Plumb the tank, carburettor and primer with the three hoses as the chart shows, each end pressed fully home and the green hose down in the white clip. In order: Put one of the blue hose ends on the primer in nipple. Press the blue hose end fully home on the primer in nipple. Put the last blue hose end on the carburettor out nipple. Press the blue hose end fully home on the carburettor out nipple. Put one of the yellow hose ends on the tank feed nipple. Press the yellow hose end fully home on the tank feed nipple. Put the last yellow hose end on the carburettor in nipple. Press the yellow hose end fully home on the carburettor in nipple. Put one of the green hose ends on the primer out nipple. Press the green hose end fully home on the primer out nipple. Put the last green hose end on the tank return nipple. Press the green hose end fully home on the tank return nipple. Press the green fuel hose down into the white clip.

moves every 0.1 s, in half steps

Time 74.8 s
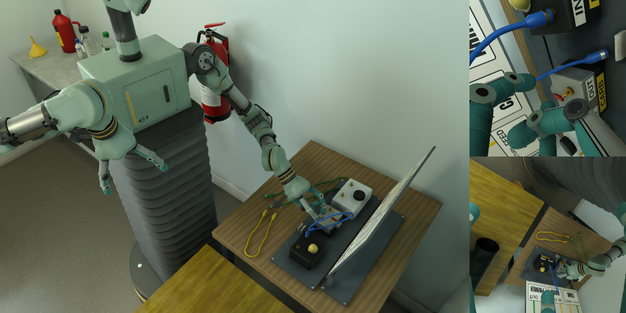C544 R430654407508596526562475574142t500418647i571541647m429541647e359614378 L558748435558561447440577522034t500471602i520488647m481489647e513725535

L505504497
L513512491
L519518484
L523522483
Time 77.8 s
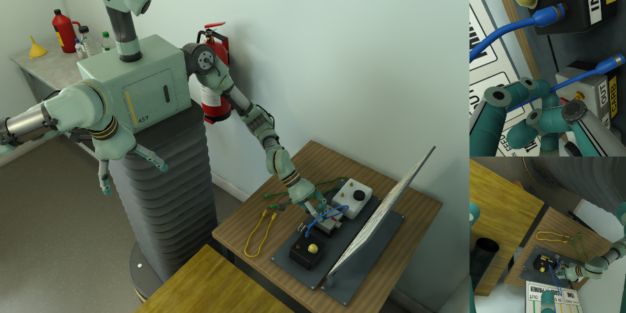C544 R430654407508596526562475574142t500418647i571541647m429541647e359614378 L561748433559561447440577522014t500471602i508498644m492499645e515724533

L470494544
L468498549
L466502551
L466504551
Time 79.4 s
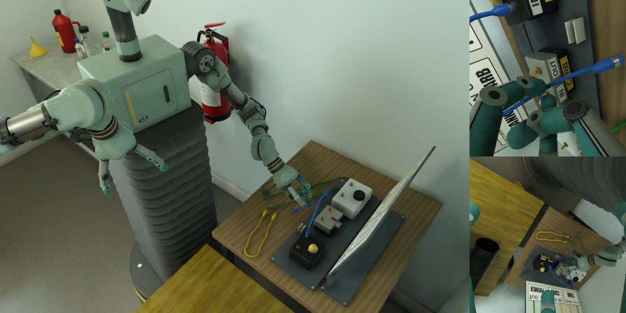C544 R430654407508596526562475574142t500418647i571541647m429541647e359614378 L550749449558561447440577522022t500471602i513493645m487493646e508726550

hold
hold
hold
hold
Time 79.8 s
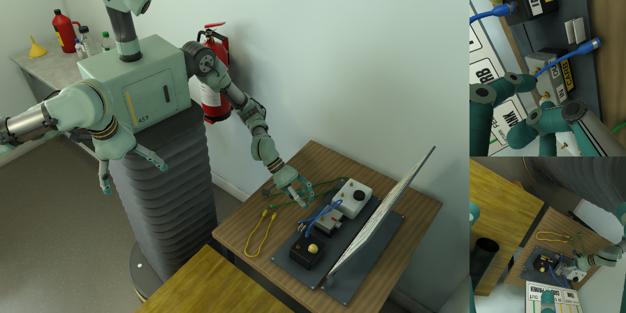C544 R430654407508596526562475574142t500418647i571541647m429541647e359614378 L550749449558561447440577522033t500471602i520488646m481489647e508726550

hold
hold
hold
hold
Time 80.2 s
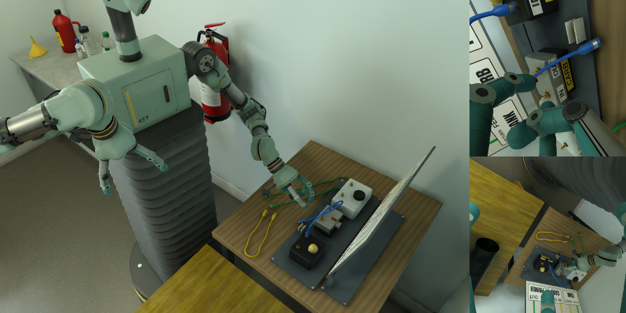C544 R430654407508596526562475574142t500418647i571541647m429541647e359614378 L550749449558561447440577522034t500471602i520488646m480489647e508726550

Li503498500m497498500
hold
hold
hold
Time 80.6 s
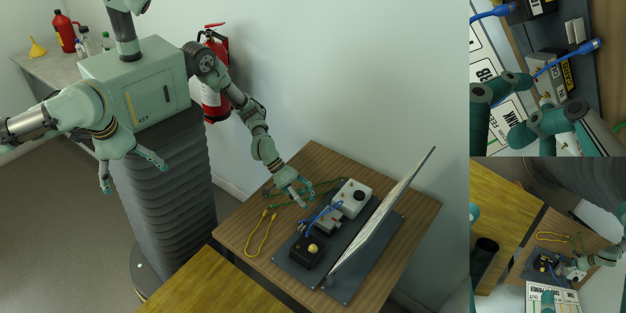C544 R430654407508596526562475574142t500418647i571541647m429541647e359614378 L550749449558561447440577522038t500471602i522487646m478487647e508726550

hold
hold
hold
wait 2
L497494505500502500500
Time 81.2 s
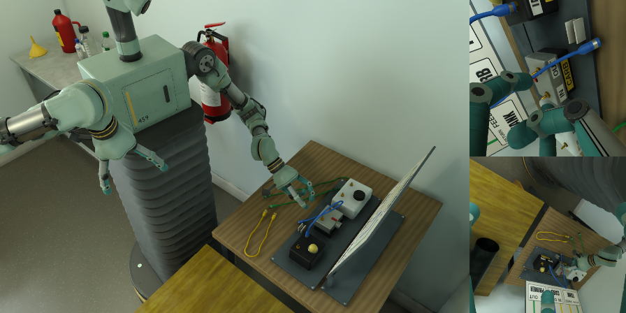C544 R430654407508596526562475574142t500418647i571541647m429541647e359614378 L550749449558561447440577522038t500471602i523487646m477487647e508726550

L494492507499502502500e513490506
L491486510502508507500e525482513
L491482512505514514500
L492482514506522522500
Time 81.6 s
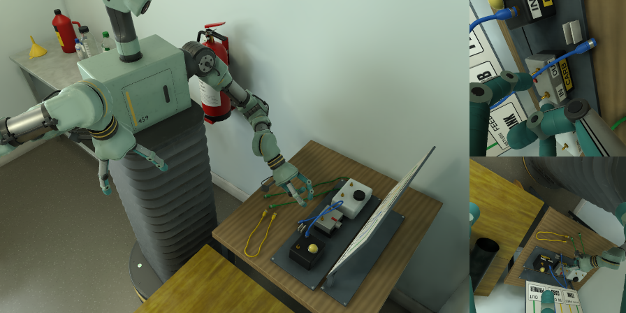C544 R430654407508596526562475574142t500418647i571541647m429541647e359614378 L549747451552565444438573527038t500471602i523487646m477487647e511723552

L496488514508530531500
L501506513510536540500
L504524509513540545500
L506538508511538542500
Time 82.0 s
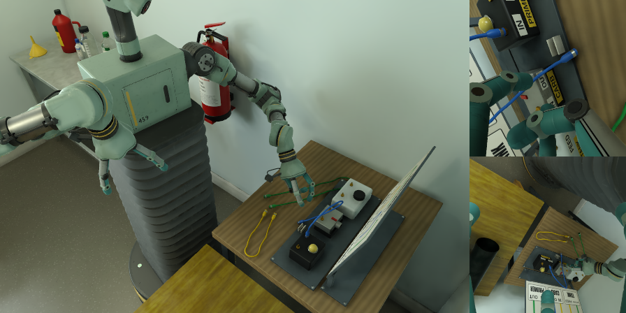C544 R430654407508596526562475574142t500418647i571541647m429541647e359614378 L548749452524577441430556545038t500471602i523487646m477487647e524711557

L505544503509532536500
L503538503505524526500
L501528502504516518500
L499514502
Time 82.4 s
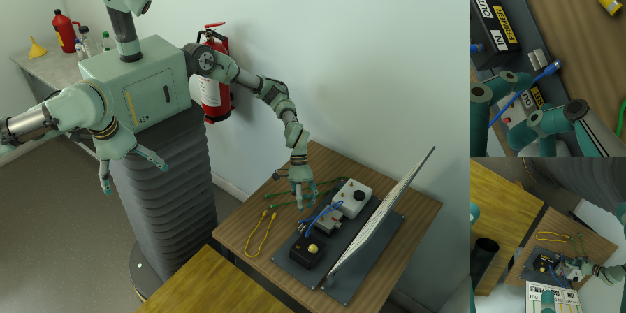C544 R431654407508596526562475574142t500418647i571541647m429541647e359614378 L549756453504581442430543556038t500471602i523487646m477487647e530705556

hold
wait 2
L498498501
hold
L498498501
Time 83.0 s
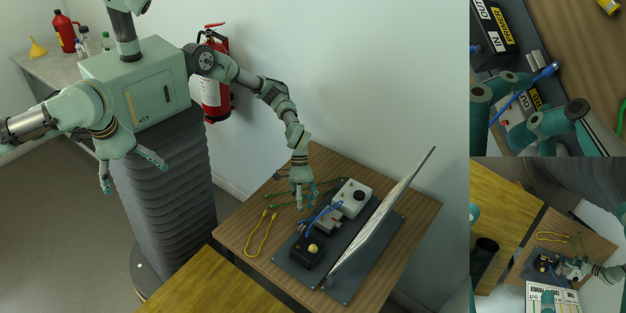C544 R430654407508596526562475574142t500418647i571541647m429541647e359614378 L549757453503581442430543557038t500471602i523487646m477487647e530705555

L496498501
hold
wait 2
L499502498499500498500
L498508493495500495500
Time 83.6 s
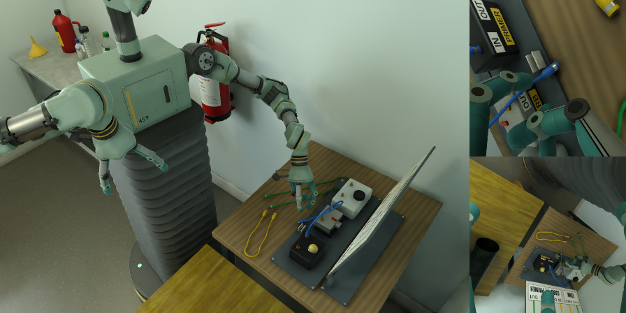C544 R430654407508596526562475574142t500418647i571541647m429541647e359614378 L548757452503581442430543557038t500471602i523487646m477487647e530705555

L497520489492502490500
L496528484491502487500
L496528482491502487500
L496526482492502490500
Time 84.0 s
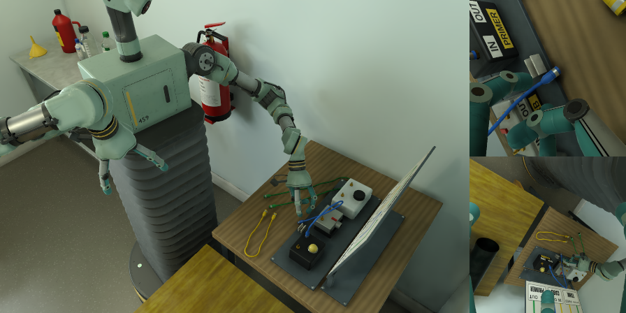C544 R430654407508596526562475574142t500418647i571541647m429541647e359614378 L548761450507578438433550556038t500471602i523487646m477487647e526709554

L500518484
L499516487
L501510490
L500506494
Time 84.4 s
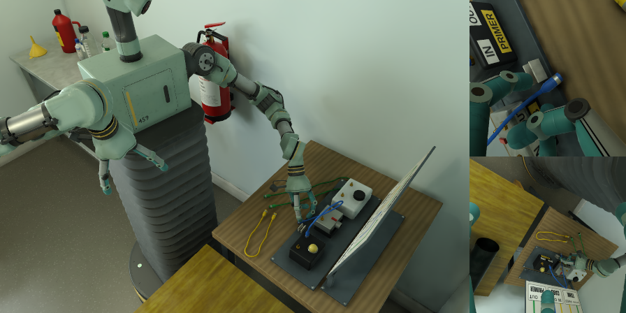C544 R430654407508596526562475574142t500418647i571541647m429541647e359614378 L548765447509577437435553555038t500471602i523487646m477487647e524712552

hold
hold
hold
Li484510499m516509498
Li481511495m519511495
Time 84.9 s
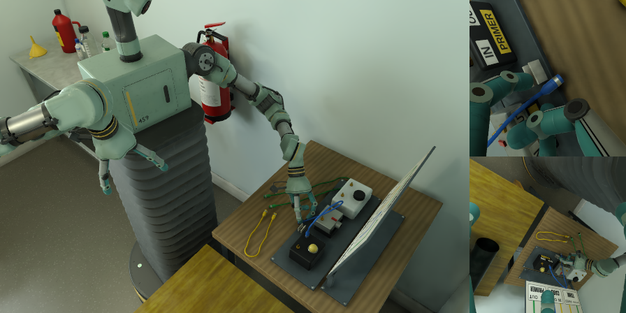C544 R430654407508596526562475574142t500418647i571541647m429541647e359614378 L548765447509577437435553555034t500471602i520488647m480489647e524713552

Li480512494m520511494
Li487507494m512507494
hold
Lm507502497
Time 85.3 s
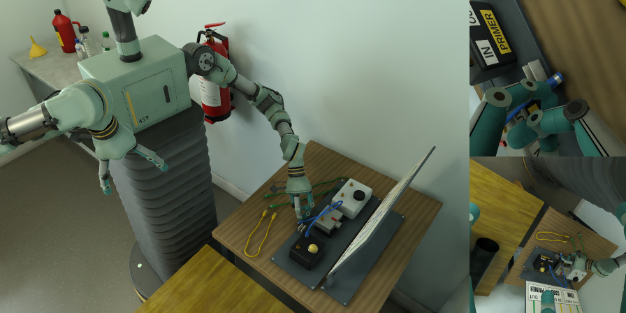C544 R430654407508596526562475574142t500418647i571541647m429541647e359614378 L548765447509577437435553555011t500471602i506499643m494499643e524713552

hold
hold
hold
hold
Li514490503m486489503
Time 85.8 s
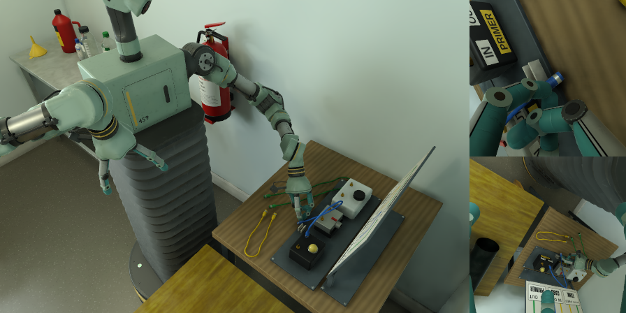C544 R430654407508596526562475574142t500418647i571541647m429541647e359614378 L548765447509577437435553555012t500471602i506499643m494499643e524713552

hold
hold
hold
Li502498501
hold
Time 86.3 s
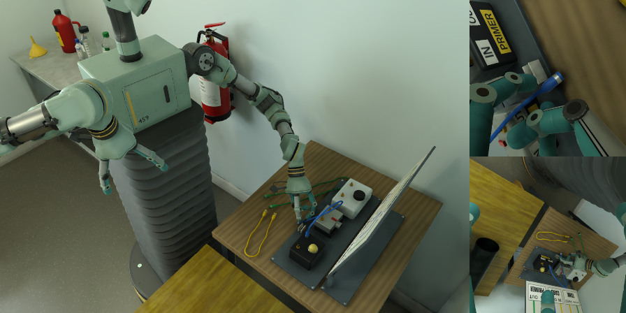C544 R430654407508596526562475574142t500418647i571541647m429541647e359614378 L548765447509577437435553555034t500471602i520489647m480488646e524713552

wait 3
L496498499
L496500499
L497502497
L497502497
